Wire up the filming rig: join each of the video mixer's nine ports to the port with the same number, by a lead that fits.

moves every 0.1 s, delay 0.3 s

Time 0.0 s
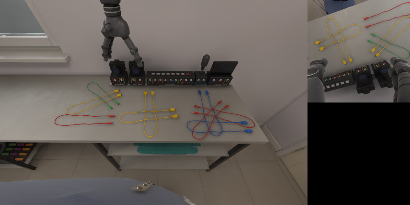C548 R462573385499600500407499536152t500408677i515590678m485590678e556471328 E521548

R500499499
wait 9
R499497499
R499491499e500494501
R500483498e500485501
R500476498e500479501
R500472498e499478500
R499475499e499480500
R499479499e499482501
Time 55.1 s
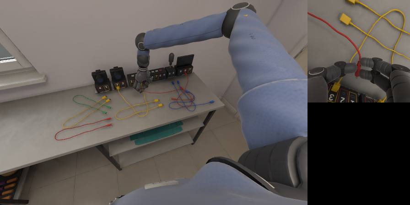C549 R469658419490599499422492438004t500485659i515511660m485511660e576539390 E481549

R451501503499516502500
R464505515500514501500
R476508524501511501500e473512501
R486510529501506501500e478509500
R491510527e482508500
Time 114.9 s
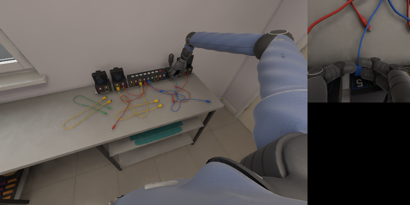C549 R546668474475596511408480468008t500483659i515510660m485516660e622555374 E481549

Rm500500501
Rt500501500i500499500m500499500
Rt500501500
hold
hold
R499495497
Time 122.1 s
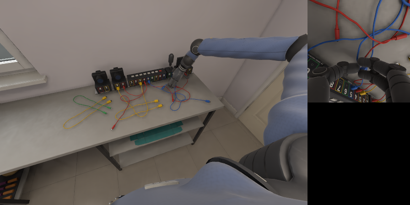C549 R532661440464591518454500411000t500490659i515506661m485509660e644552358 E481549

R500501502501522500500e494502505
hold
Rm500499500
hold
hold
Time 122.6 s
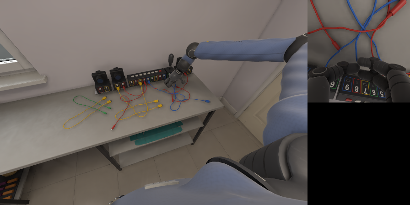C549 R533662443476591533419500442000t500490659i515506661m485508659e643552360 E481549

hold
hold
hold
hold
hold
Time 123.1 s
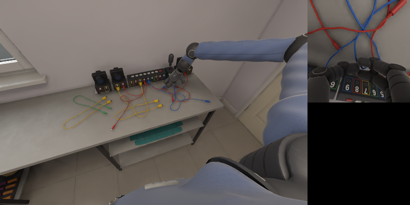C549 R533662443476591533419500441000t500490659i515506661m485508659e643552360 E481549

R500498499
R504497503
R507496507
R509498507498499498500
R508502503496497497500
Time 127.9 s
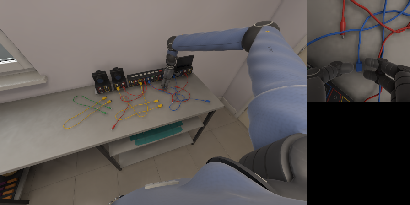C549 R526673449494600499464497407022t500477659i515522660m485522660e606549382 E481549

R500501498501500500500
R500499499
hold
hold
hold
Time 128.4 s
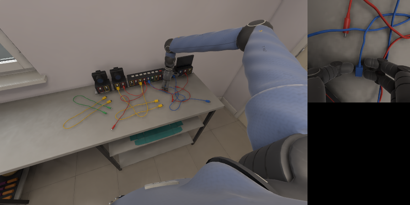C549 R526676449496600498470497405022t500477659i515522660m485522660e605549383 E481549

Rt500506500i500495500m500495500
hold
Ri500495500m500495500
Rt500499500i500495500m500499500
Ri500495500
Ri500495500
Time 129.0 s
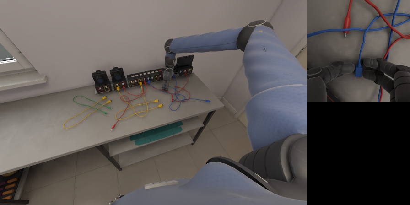C549 R527676449496600498470497405014t500482659i515518660m485518660e605549383 E481549

Rt500499500i500495500
Ri500495500
Ri500495500
Ri500495500
Rt500503499i500499499m500499499
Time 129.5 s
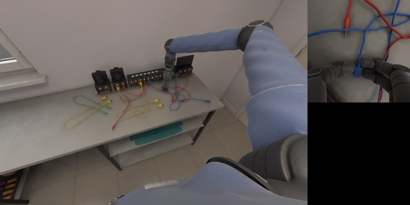C549 R527676449496600498470497405013t500480659i515511660m485518660e605549383 E481549

Rt500506498i500497498m500496499
Rt500509496i500495496m500494497
Ri500494496m500493497
R499496499t500508496i500493496
R499493499
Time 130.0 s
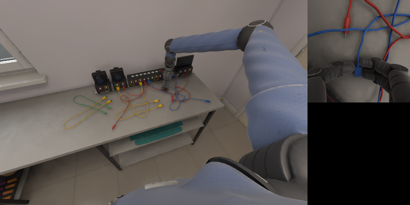C549 R527676449496600498470497405010t500481659i515509661m485517660e605549383 E481549

R499491498
R500490498
R500491499
hold
hold
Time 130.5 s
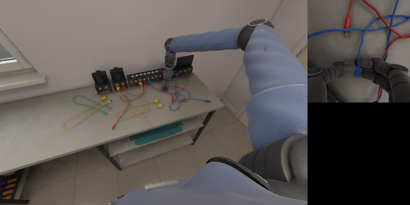C549 R526674449496600498470497405009t500482658i515509660m485517660e605548382 E481549

hold
R499495498
R499492498500501500500
R501485498500504500500
R503480497500510501500
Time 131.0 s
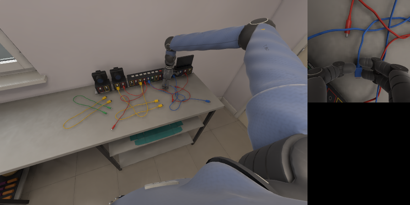C549 R526672449496600498470497405009t500482658i515509660m485517660e606548382 E481549

R505478496500523504500
R506480496500535506500e527505488
R506483501500540507500e525506488
R502487508501540506500e520507491
R498496513503540506500
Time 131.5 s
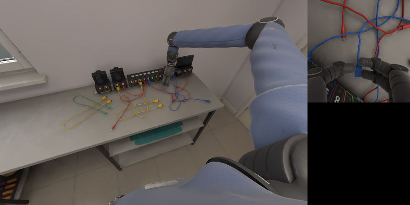C549 R529664448491600500441495419009t500482658i515509660m485517660e614547378 E481549

R494504517503537505500
R492509520502523503500
R491511522501508501500
R492509517
R495505509
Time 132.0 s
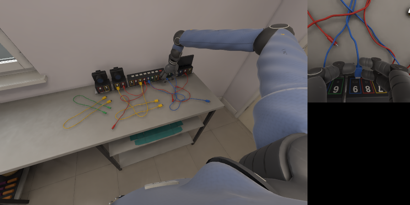C549 R527663457485598511405489470009t500482658i515509660m485517660e618552376 E481549

R498501502
hold
hold
R499500502
R498502504
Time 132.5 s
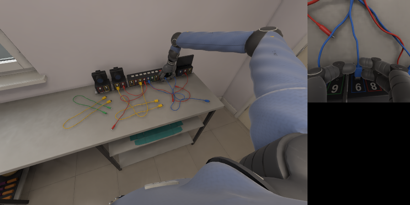C549 R525666462485598512405488471009t500482658i515509660m485517660e614554378 E481549

R497503505
R498502504
R499501502
hold
R499498501
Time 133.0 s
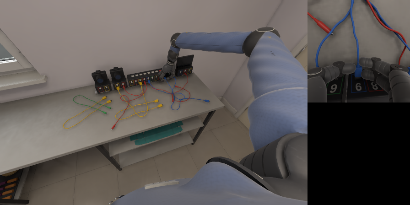C549 R525668464485598512405488471009t500482658i515509660m485516660e612555379 E481549

R498497502
hold
hold
hold
R499498499e500499500
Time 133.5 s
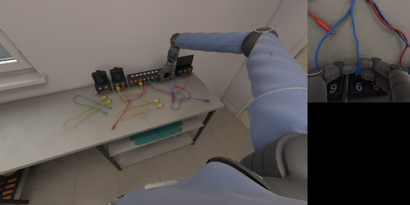C549 R524668465485598512405489471008t500482658i515509660m485516659e611555380 E481549

R500498496e501498500
R502496494
R502492493
hold
hold
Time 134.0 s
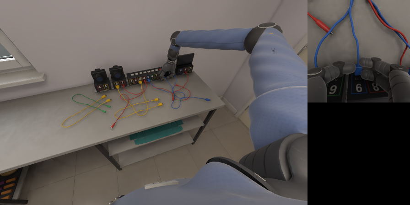C549 R525664464485598512405489471008t500482658i515509660m485515659e613549379 E481549

R499499498
hold
R499498499501500501500
R500498499504500503500
R500498498507500505500
R501498497509500506500
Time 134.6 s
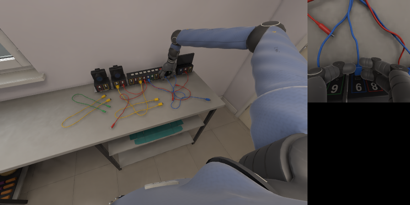C549 R525663463484598512405488471008t500482658i515509660m485515659e614549379 E481549

R500499498508500506500
R500499498505500504500
hold
hold
R499498499
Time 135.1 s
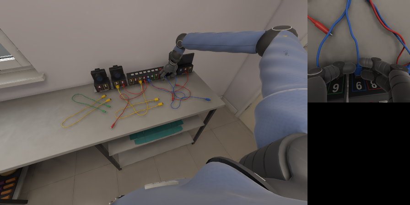C549 R525663463476594524406484469008t500482658i515509660m485515659e624552373 E481549

hold
R500498499
hold
R500499499
R500499499
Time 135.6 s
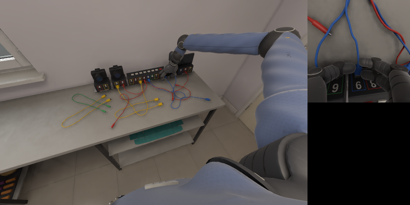C549 R525663463475594524406484469008t500482658i515509660m485515659e625553373 E481549

hold
hold
R499498500501499500500
R498498502501499499500
R497499503501500499500
R496500503
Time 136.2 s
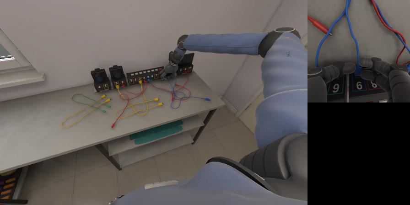C549 R525663463475594524406484469008t500482658i515509660m485515659e625553373 E481549

R498501502
R499500501
R499499501
R498498502
R498498502
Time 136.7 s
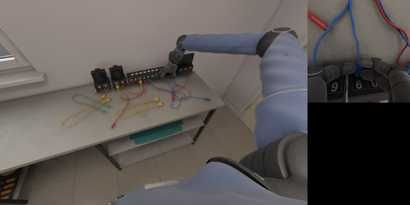C549 R525664465476594525406485468008t500482658i515509660m485515659e623553374 E481549

hold
hold
hold
Rt500513493i500489494m500490496
Rt500520488i500483490m500485492
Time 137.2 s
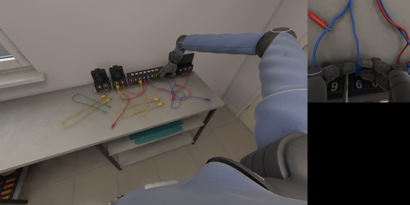C549 R524664466476594525406485468008t500482658i515509660m485515659e623553374 E481549

R499498501t500522486i500482489m500483491
Ri500481489
R498498501m500482491
R498498502
R498498503
R497498505
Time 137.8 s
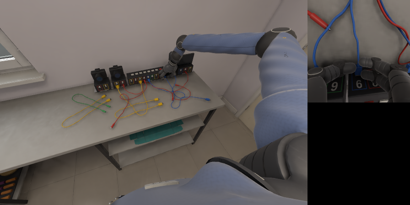C549 R524664466476594525406485468007t500483659i515509660m485515659e623553374 E481549

R497498507
R497498507
hold
R498498504
R498498503
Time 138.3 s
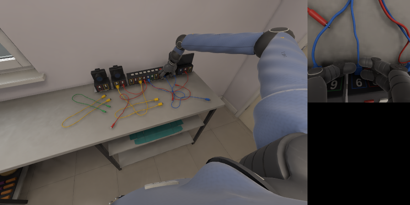C549 R524663467476594525406485468007t500483659i515509660m485515660e622553375 E481549

R499498501
R499499500
R500499499
hold
hold
R499499499t500520487i500483490m500484492
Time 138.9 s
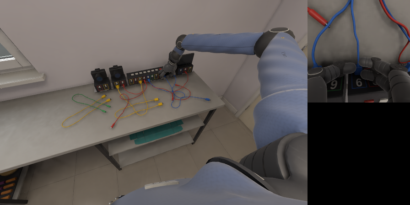C549 R524663467476594525406485468007t500483659i515509660m485515660e622553375 E481549

Rt500511493i500494495m500492496
Rt500501498i500506499m500501499
Rt500497500i500510500m500504501
Ri500510500m500504501
Rt500497500m500504501
Ri500503500m500502500
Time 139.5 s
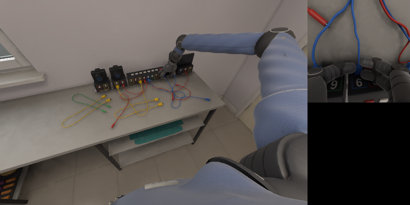C549 R524664467476594525406485468011t500482658i515513660m485516659e622553374 E481549

hold
Ri500499500m500499500
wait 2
Rt500501500
R500495498
R500491497
R502485492
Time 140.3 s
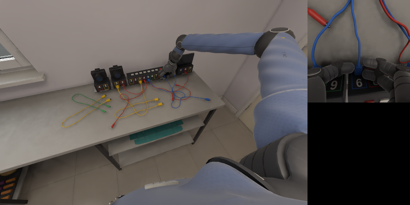C549 R524664467476594525406485468018t500479658i515519660m485519660e622553374 E481549

R504479484e511491493
R510479476499495499500e514487491
R518484470497485496500e515489490
R526493474496476493500e510489493
R533504482495469490500
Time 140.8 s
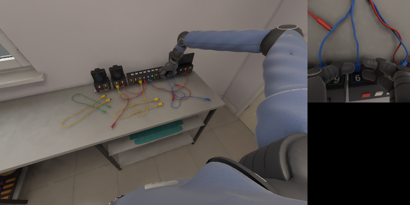C549 R526656461476594525407485466017t500480658i515519660m485519660e627549371 E481549

R535508490495466489500
R536512491496465488500
R533511492498468489500
R527508493499473491500
R518504495500482493500
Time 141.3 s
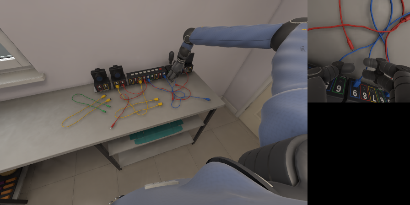C549 R543658452484598507437495423017t500480658i515519660m485519660e629543369 E481549

R508501496500492496500
hold
hold
hold
hold
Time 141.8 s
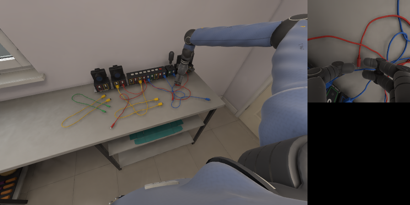C549 R552661450492600504460500408017t500480658i515519660m485519660e629542370 E481549

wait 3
R499513499500499500500e495504505
R499526499
R499527499
R500519498
R499507499
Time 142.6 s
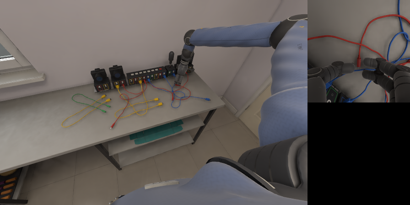C549 R552667450492600503461500408017t500480658i515519660m485519660e627545371 E481549

R499500498
hold
Ri500501501
Rt500503501i500497501m500496500
Rt500504501i500496501m500495500
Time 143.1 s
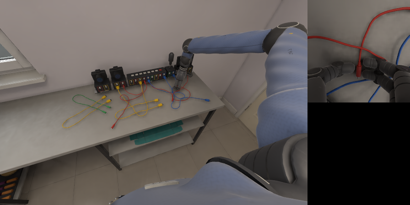C549 R552675450492600503461500408016t500480658i515518660m485519660e626548372 E481549

Rt500505500i500495500m500495500
Rt500504500i500495500m500495500
Rt500504500i500495500m500495500
Rt500499500i500495501m500499500
Rt500500499i500499500m500499499
Rt500503498i500498499m500496498
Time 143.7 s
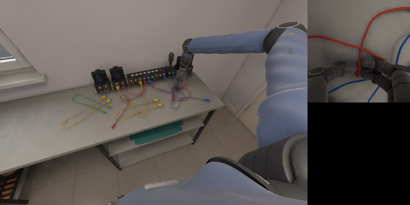C549 R552675450492600503461500408006t500485659i515513660m485513660e626548372 E481549

R500499499
R502497498t500504498i500498499
R505494496
R506491496
R505487496
